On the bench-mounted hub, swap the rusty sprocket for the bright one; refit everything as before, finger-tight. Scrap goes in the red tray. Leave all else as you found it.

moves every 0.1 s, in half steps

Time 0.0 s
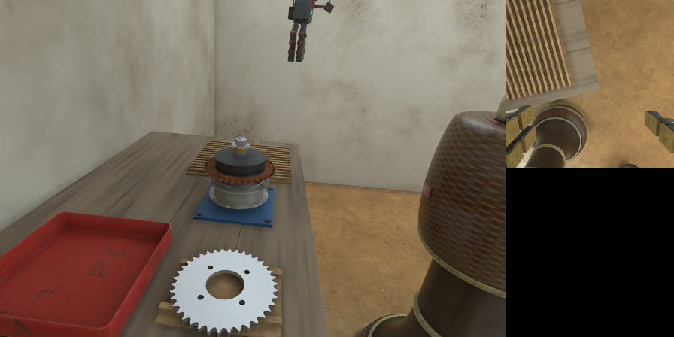C524 R542514514500600501529499596132e609401446

R502496498
R497496484500502500500
R492496467500504500496
R483496440500506500500
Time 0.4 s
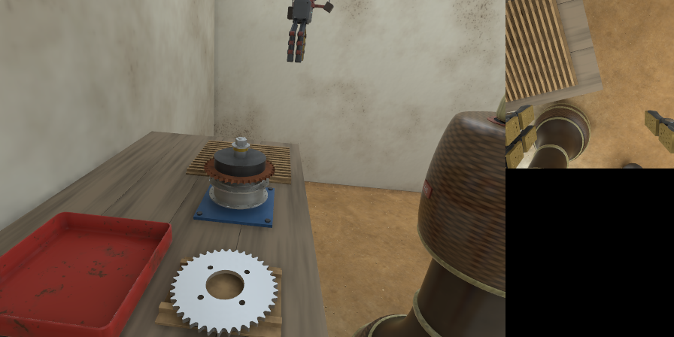C524 R541515510500600500530499595129e609400444

R477494417500508500494
R472496397500510500500
R468496390500512500496
R466496388500512500500
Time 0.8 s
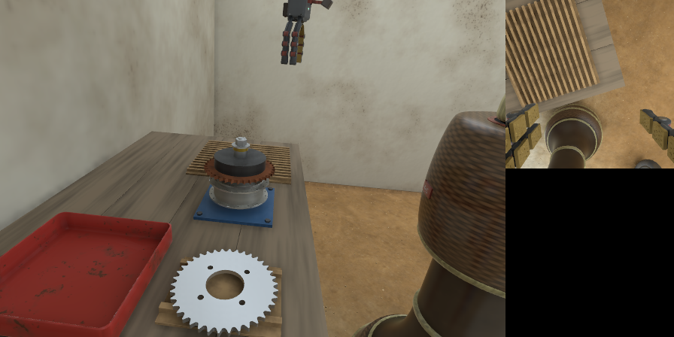C524 R535514490500600501538499593121e609396435

R466496388498512500496
R468496388498512500500
R468498390498512500497
R468496390498512500500
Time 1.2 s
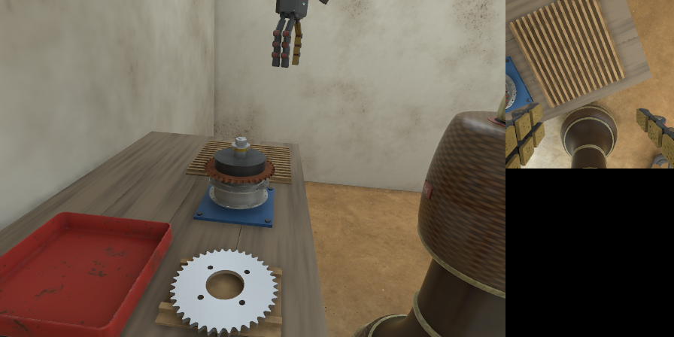C524 R528514468500600501545499589116e608393425

R468496390498512500497
R466496390498512500500
R466498390498510500497
R466498390498510500500
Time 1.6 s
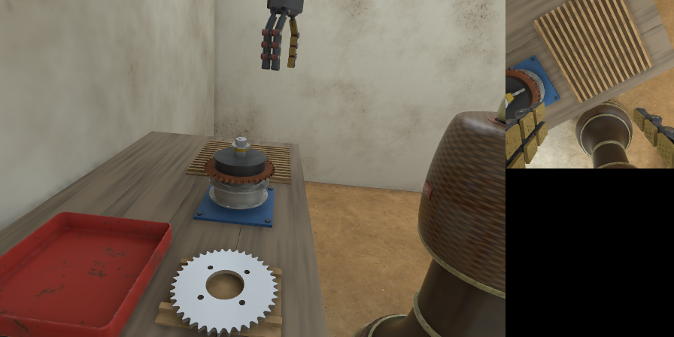C524 R520514445501600501553499585110e606392416

R469498392498512500496
R469496392498512500500
R469496392498512502496
R467496392498512502500
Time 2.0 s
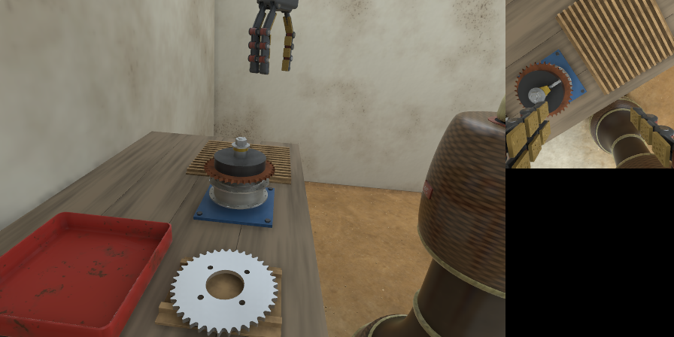C524 R513514423500600501560499580104e603393407

R469496394498512500497
R469502394498512500500
R467510396498512500496
R474532409496514501500
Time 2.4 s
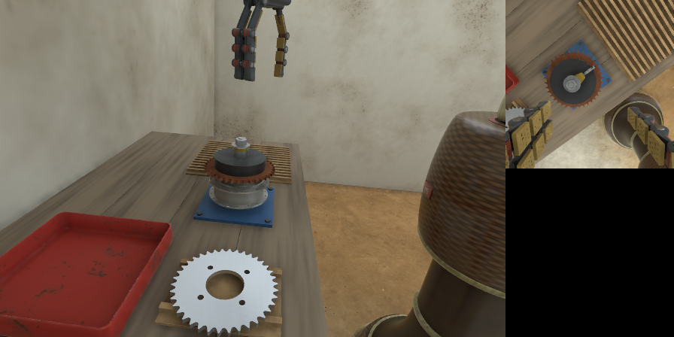C524 R506516401501600501567499575097e599395399

R482558432496514501500
R491566461498512502500
R497556484498508502500
R502534498498504502500
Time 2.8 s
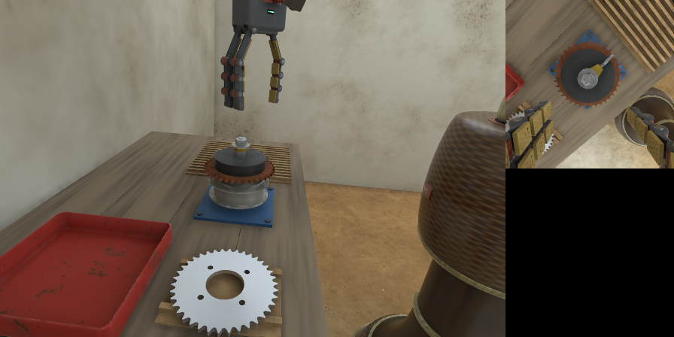C524 R504529394500600501572499569097e592400395

hold
hold
hold
hold
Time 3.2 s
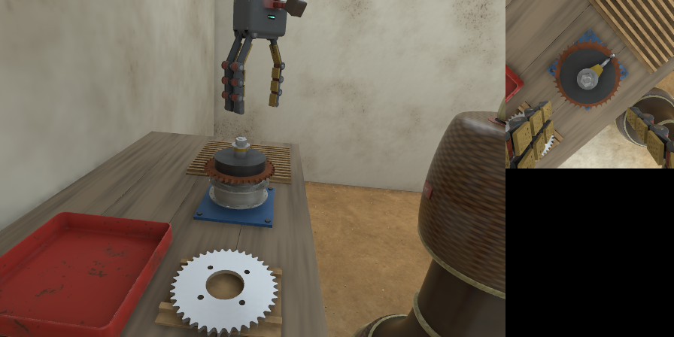C524 R504529394500600500572500569097e591401395

hold
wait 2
R505494503
hold
R505494503
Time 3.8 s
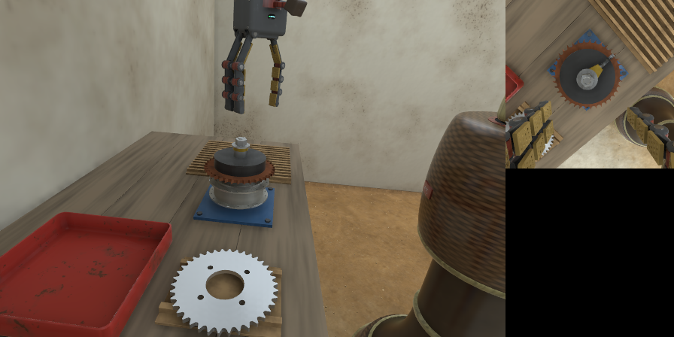C524 R504529394500600500572500569097e591401395

hold
hold
hold
R494512509500514500478
R485530517500528500460
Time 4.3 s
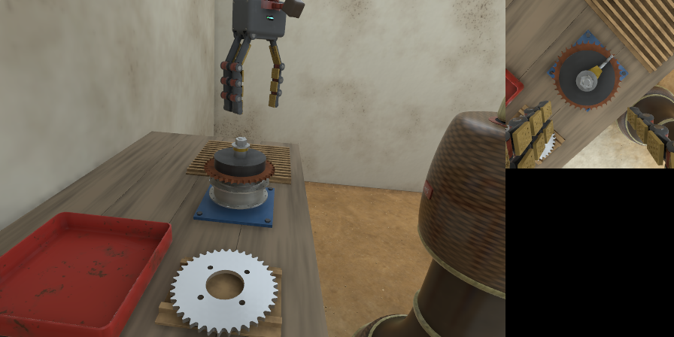C524 R503531395500600500576500565097e591401396

R476546525500540500460
R472552525500544500460
R479550522500536500460
R488544514500524500460
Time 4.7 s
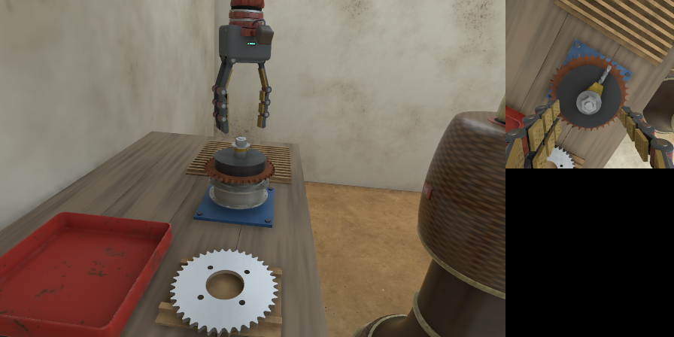C524 R498541399501600500590499543073e583408398

R497536507500510502460
R502530502500504502464
R504520501
R502510502500500502466
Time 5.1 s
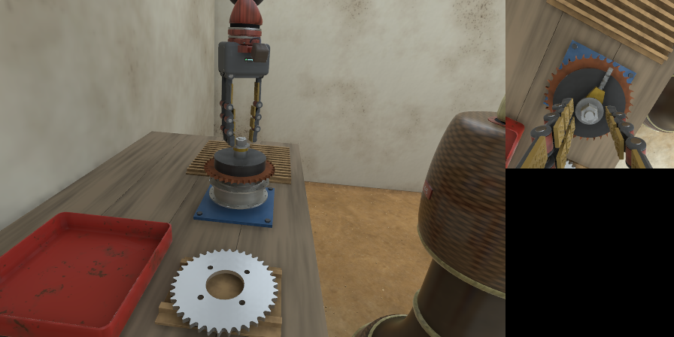C524 R498547400501600500592499540037e579412398

hold
hold
hold
hold
hold
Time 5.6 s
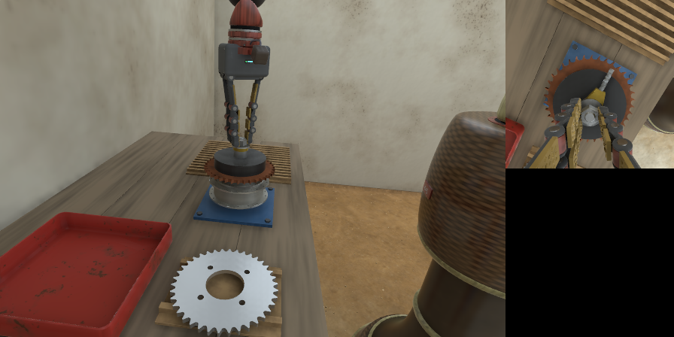C524 R497548400500600500592500540021e579412398

R502496502498500500495
hold
hold
hold
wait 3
